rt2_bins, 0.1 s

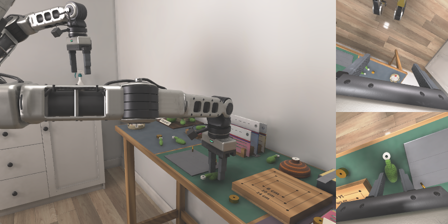R 579 -400 20, 0 0 -100, 31 95 0, 38. L 389 108 317, 0 0 -100, 0 100 0, 110. Base. Camera -8 -815 383, 66 72 -23, 74 -68 0

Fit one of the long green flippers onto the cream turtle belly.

0 128 128 127 128 128 128 168 128 128 128 128 128 128 0 128 128 128
